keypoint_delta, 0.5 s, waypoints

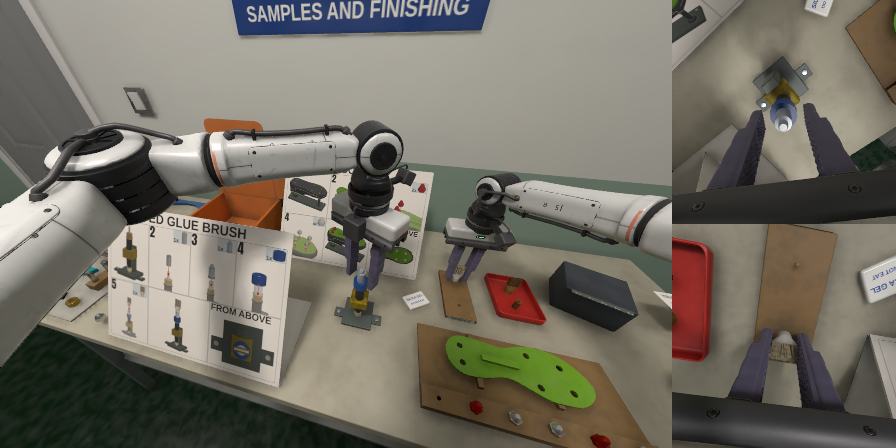R 328 473 406, 0 100 0, -97 0 22, 27. L 53 358 306, 0 100 -1, 71 0 -70, 44. Base. Camera 511, 0 60 80, 100 0 0

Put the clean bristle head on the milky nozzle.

R473423489474499507526499495 L440417453 B500500500
